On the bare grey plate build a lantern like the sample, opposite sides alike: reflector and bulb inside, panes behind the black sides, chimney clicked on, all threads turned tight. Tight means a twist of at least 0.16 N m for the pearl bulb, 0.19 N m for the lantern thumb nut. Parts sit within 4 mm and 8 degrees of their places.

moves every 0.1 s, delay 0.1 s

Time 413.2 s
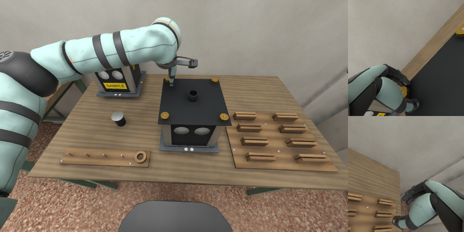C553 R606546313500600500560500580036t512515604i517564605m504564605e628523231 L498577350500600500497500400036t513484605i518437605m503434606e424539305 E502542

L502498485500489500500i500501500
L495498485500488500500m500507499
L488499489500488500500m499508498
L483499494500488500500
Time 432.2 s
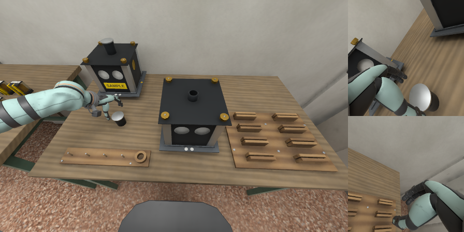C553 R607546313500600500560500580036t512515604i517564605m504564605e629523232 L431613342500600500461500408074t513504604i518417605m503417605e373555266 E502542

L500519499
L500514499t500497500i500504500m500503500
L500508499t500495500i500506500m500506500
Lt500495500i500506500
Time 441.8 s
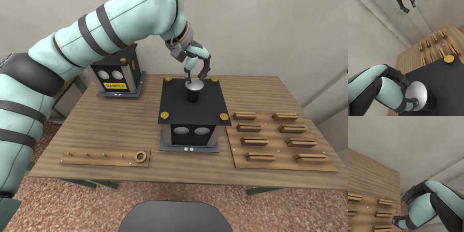C553 R606546313500600500560500580036t512515604i517564605m504564605e628523231 L515560330500600500411500454029t513481604i518440605m504438605e427540306 E502542

L499503499
L499508499
L499510499
L499509499
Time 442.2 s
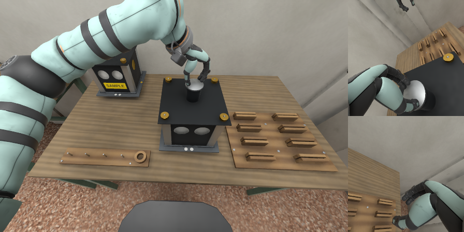C553 R606546313500600500560500580036t512515604i517564605m504564605e628523232 L516562330500600500411500454033t513483604i518438605m504437605e426542306 E502542

L498511499
L498513499
L499513500i500500501m500500502
Lt501496500i500503500m500500501
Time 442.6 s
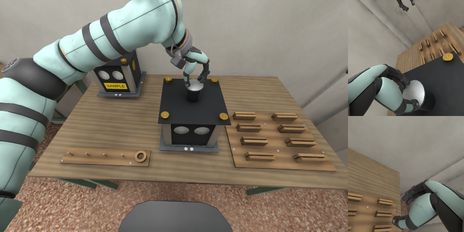C553 R606546314500600500560500580036t512515604i517564605m504564605e628523233 L516563331501600501411501454034t512483604i518437605m503437604e426543307 E502542

Lt501488498i500507499m500502500
Lt502481496i500512498m500504500
hold
Lt502480496m500505500
L499512500t502482497i500511498m500504500
L499506500t502484497i500510498
L499499500t502487498i500509499m500503500
L499494500t501495500i500502500m500499501
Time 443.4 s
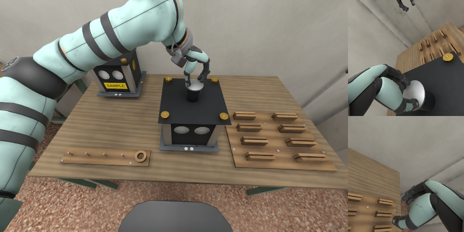C553 R607546314500600500560500580036t512515604i517564605m504564605e629523233 L516562331500600500411500454030t512481604i518439605m503438604e427542307 E502542

L499492499t500511501i500488501m500488501
L499492497t499524501i500478501m500482501
L498495497t500523500i500481500m500484500
hold
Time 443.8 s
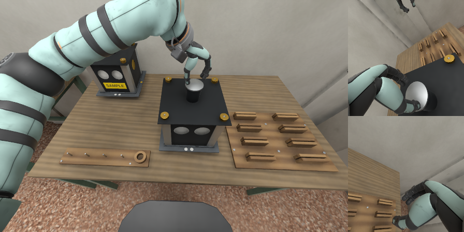C553 R606546313500600500560500580036t512515604i517564605m504564605e628523231 L516560330500600500411500454052t513491605i518428606m503426606e427540306 E502542

hold
hold
Li500499500
hold
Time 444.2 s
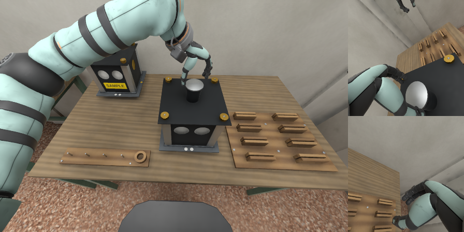C553 R606546313500600500560500580036t512515604i517564605m504564605e628523231 L515560330500600500411500454067t513501604i518421605m503420605e427540306 E502542

L499499498
L499504499
L499509499
L499511499
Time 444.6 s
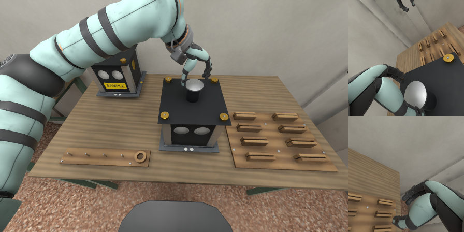C553 R606546313500600500560500580036t512515604i517564605m504564605e628523232 L516562330500600500411500454068t513501604i518420605m503420605e426541306 E502542

L499509499
L499504499
hold
hold
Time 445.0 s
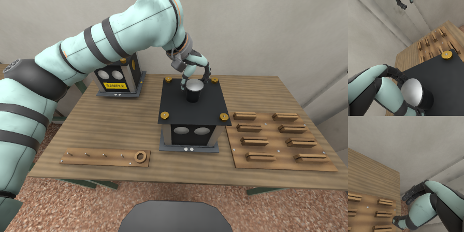C553 R606546313500600500560500580036t512515604i517564605m504564605e628523231 L516565330500600500411500454068t513501604i518420605m503420605e426543306 E502542

Lt500495500i500503500m500503500
L499499499t500493500i500506500m500505500
Lt500493500m500505500
Lt500493500i500506500m500505500
Lt500499500i500506500m500505500
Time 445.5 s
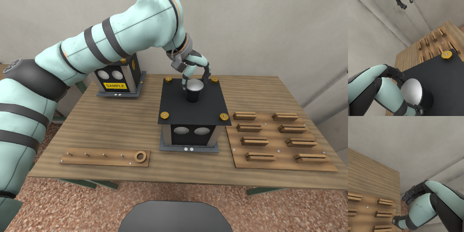C553 R606546313500600500560500580036t512515604i517564605m504564605e628523231 L516565330500600500411500454058t513495604i518426605m503425605e426544306 E502542

Li500505500m500505500
L499499499i500501500m500505500
Lt500497500i500501500m501500500
Lt500491500i500504500m501500500
Lt500487500i500507500m500501500
